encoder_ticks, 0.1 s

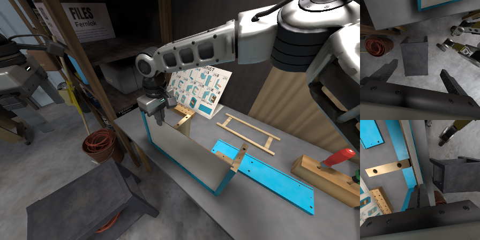R joints 110 -4 -114 75 118 -72 20, 439 73 227, 0 0 -100, -76 64 0, 2. L joints 124 73 -102 114 -73 104 -23, 360 331 341, 1 0 -100, -91 -42 -1, 110. Torso joints 465. Base. Head 0 44. Camera 122 0 542, 72 0 -70, 0 -100 0
3304,2000,747,2899,3389,1225,2278,2,3454,2884,884,3346,1214,3227,1782,110,465,0,0,2048,2048,2550

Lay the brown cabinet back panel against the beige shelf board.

3304,2001,746,2904,3388,1228,2282,19,3455,2884,884,3346,1215,3228,1782,110,465,0,0,2048,2048,2549
